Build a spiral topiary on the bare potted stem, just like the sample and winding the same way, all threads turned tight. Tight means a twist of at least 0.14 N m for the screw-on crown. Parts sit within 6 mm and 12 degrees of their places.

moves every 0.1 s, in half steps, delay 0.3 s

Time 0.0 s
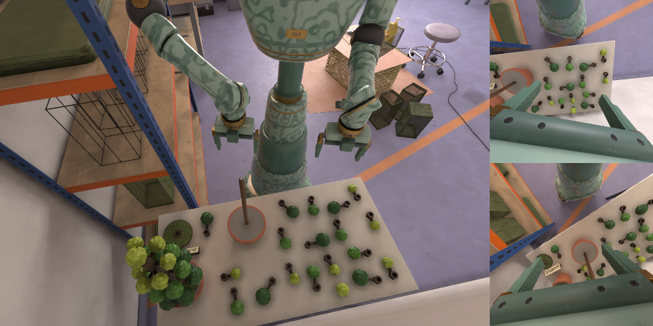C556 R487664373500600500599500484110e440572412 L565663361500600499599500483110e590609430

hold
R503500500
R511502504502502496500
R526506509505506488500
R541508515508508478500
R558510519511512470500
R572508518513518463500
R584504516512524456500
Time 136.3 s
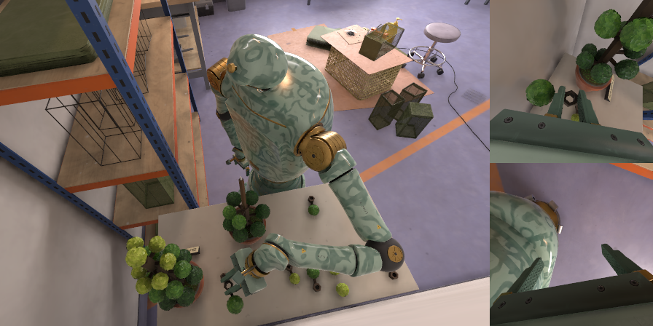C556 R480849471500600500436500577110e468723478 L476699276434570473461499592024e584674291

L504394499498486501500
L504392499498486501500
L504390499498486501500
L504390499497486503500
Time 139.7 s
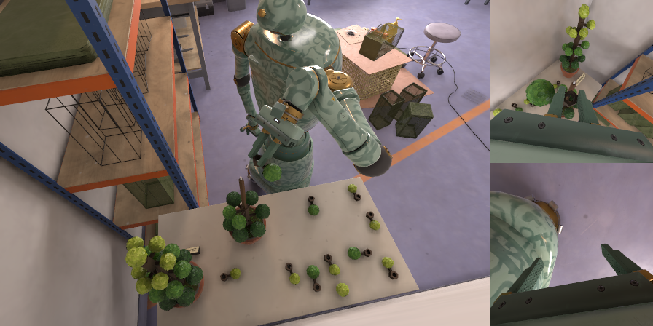C556 R502849537500600499436500577110e489723544 L502633341444568453436500576024e582645346

hold
hold
hold
hold
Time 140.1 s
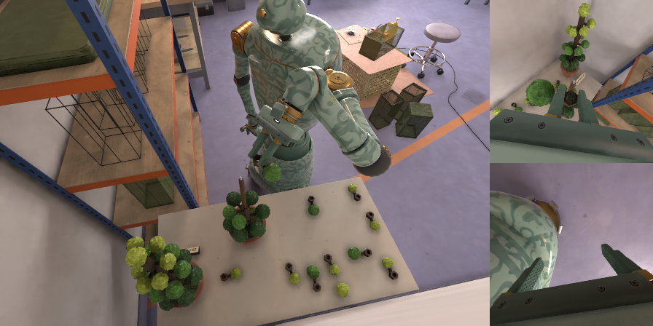C556 R502849537500600500436500577110e489723543 L502634341444568453436500576024e582645346

L484504490
L468508480
L462512474
L467510476
L470510480498498501500
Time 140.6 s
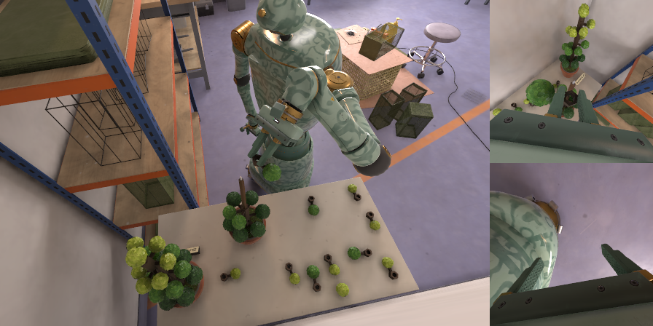C556 R502849537500600500436500577110e489723543 L499634339444568453436500577024e579646345

L473512483
L480516488
L491518492500500500500
L497520497
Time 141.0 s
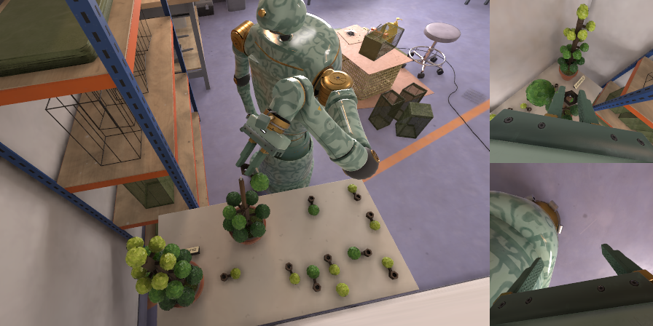C556 R502849537500600500436500577110e489723543 L492637335444568452435500576024e573649345

L500522500
L501524502
L501526502
L500534500
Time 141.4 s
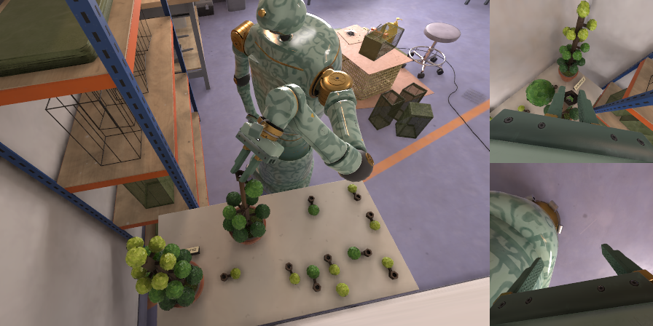C556 R502849537500600500436500577110e489723543 L490641333444568452435500576024e573653345

L500548500
L500572500
L500592500e526558509
L500600500
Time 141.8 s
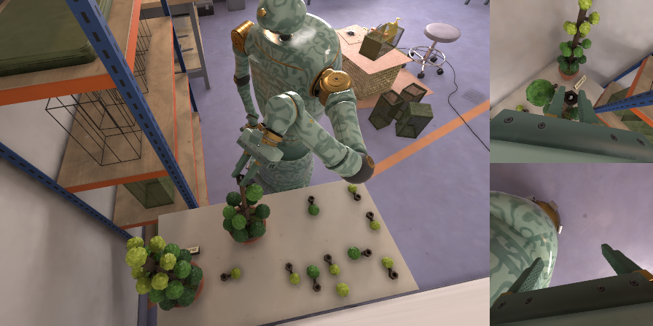C556 R502849537500600500436500577110e489723543 L490648333444568452435500576024e576657346

L500600500
L502600499
L502596499
L500574500
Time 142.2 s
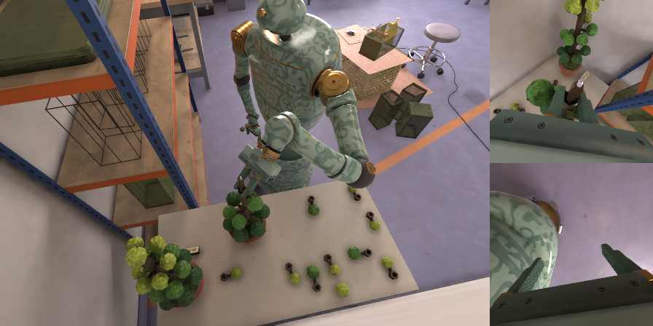C556 R502849537500600500436500577110e489723544 L490668333444568452435500576024e582669348

L500548500
L500528500
L500516500
L502508499
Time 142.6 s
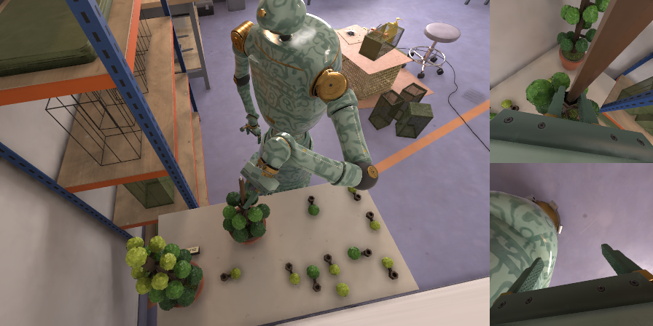C556 R502849537500600500436500577110e489723544 L490685333444568453435500576024e587675350

hold
hold
L500506500502500499510
L500506500502500499507
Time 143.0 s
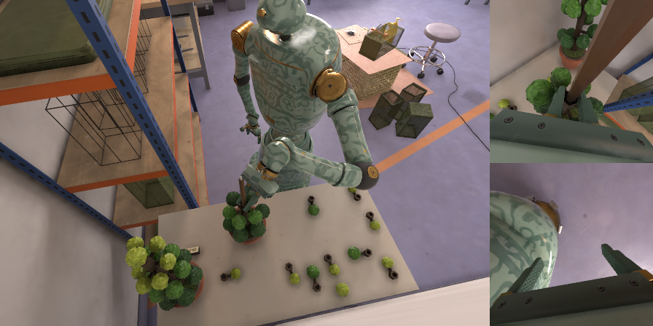C556 R502849537500600500436500577110e489723544 L490688333444567452435500576024e588677351

hold
hold
L506490508
L521466519
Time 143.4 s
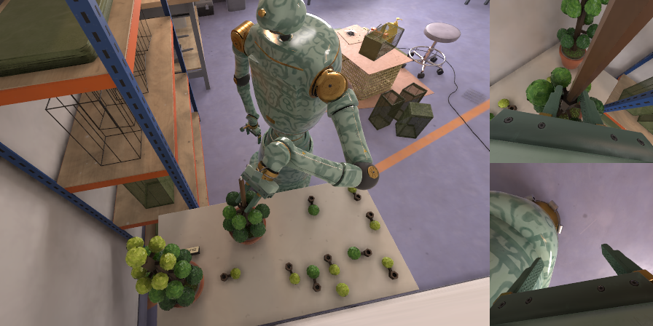C556 R502849537500600500436500577110e489723544 L490688333444567452435500576033e588677351

L539452522500494500500
L560460515500484500500
L571482498502476499500
L579508476502468499500
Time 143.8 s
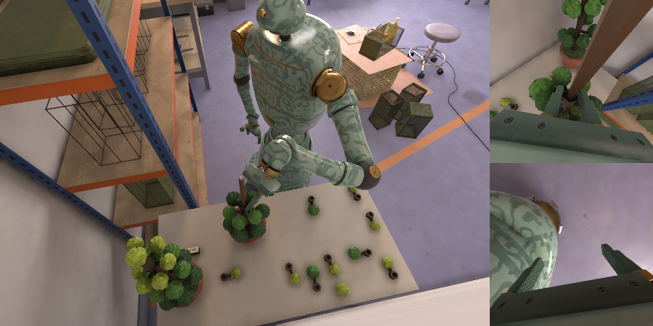C556 R502849537500600500436500577110e489723544 L492686335444568452435500576031e590675351

L579526460502462499500
L575532453500460500500
L568534448500462500500
L565538443502462499500
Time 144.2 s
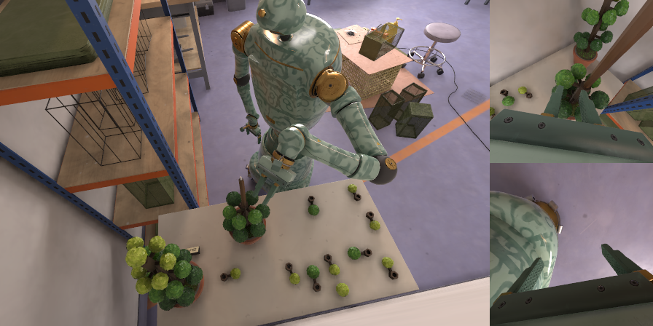C556 R502849537500600500436500577110e489723544 L509683333455568442421500561031e603666352

L559542440502462499500
L555544438502462499500
L551548439502460499500
L545552441502460499500
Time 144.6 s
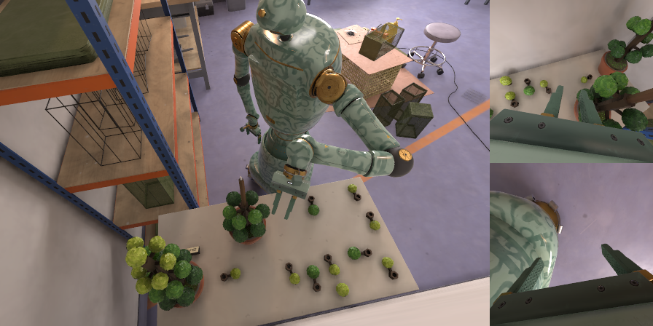C556 R502849537500600500436500577110e489723544 L523691321473569433407499536031e610662355

L540556442499462498500
L537560445499462498500
L537566451499462498500
L534568453499462498500
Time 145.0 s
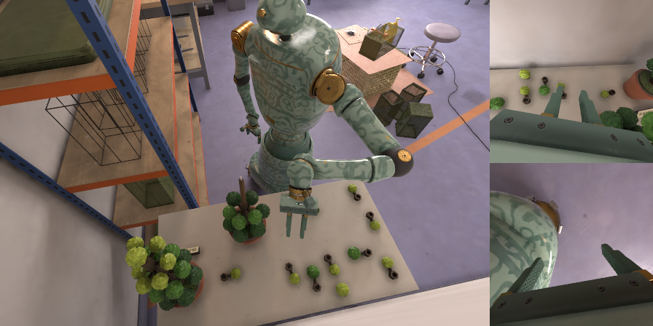C556 R502849537500600500436500577110e489723544 L533701307494570429400499508031e608666355

L534570456499462498500
L532572460499462498500
L531574466499462498500
L531574469499462498500
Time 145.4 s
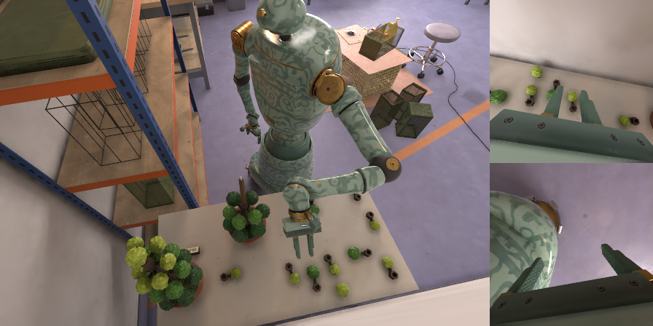C556 R502849537500600500436500577110e489723544 L541716296515569429402500479031e601675354

L528568471499464498500
L522558476500470500500
L514540486498480501500
L505518496
